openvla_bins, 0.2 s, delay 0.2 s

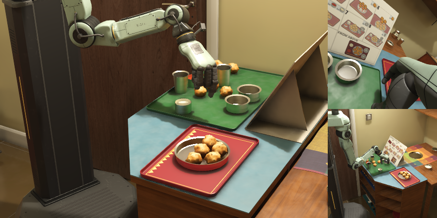R 135 -69 1844, 4 90 44, 54 35 -77, 37, tips 20 17 149, 19 95 150, 8 53 89, -13 48 80. Camera 861, -3 -90 -44

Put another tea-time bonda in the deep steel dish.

128 112 160 128 144 135 82 128 128 128 128 128 128 128 128 128 128 128 128
